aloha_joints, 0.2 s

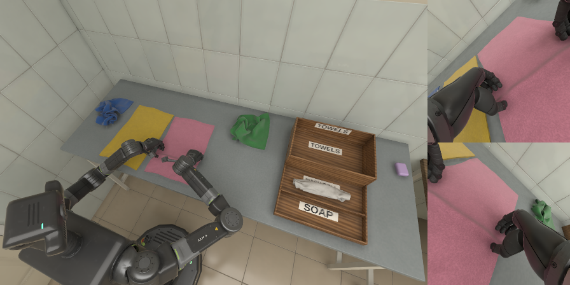R joints 67 37 -68 107 38 -78 60, 532 -110 17, 2 4 -100, 99 10 3, 33, tips 15 23 125, 21 71 125, 4 71 125, -13 72 122, -27 74 110. L joints 46 21 -39 107 22 -93 41, 528 101 17, 1 -4 -100, -100 7 -1, 34, tips 15 -22 124, 21 -71 125, 4 -71 125, -13 -71 122, -28 -73 109. Torso joints 255. Base. Camera 127 -470 1010, 48 25 -84, 36 -93 -7
[0.801, 0.374, -0.687, 1.865, 0.389, -1.620, 0.710, 0.35, 0.015, -0.022, 0.124, 0.021, -0.071, 0.125, 0.004, -0.071, 0.125, -0.013, -0.071, 0.122, -0.028, -0.073, 0.109, 1.164, 0.640, -1.193, 1.866, 0.669, -1.363, 1.040, 0.34, 0.015, 0.023, 0.125, 0.021, 0.071, 0.125, 0.004, 0.071, 0.125, -0.013, 0.072, 0.122, -0.027, 0.074, 0.110, 0.255, 0.000, 0.000, 0.000]

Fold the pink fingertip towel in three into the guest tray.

[0.799, 0.374, -0.688, 1.863, 0.389, -1.618, 0.710, 0.18, 0.016, -0.037, 0.121, 0.021, -0.064, 0.124, 0.004, -0.068, 0.125, -0.013, -0.065, 0.122, -0.028, -0.069, 0.109, 1.161, 0.640, -1.195, 1.864, 0.666, -1.360, 1.040, 0.25, 0.016, 0.033, 0.123, 0.021, 0.066, 0.124, 0.004, 0.070, 0.124, -0.013, 0.066, 0.122, -0.027, 0.068, 0.110, 0.255, 0.000, 0.000, 0.000]
